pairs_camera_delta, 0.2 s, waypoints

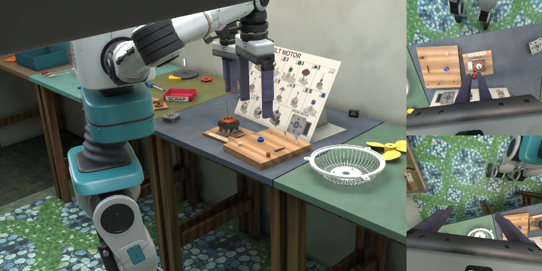R 130 -79 1316, 6 92 39, -32 -36 88, 128. L 100 -163 1867, 7 92 39, -65 -26 72, 18. Base. Camera 771, -6 -92 -39

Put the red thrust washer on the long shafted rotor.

R: position x=+0 y=+0 z=+0 | L: position x=-13 y=-7 z=+10 rotation rx=+0.2 ry=-0.2 rz=+0.5 grip=-18
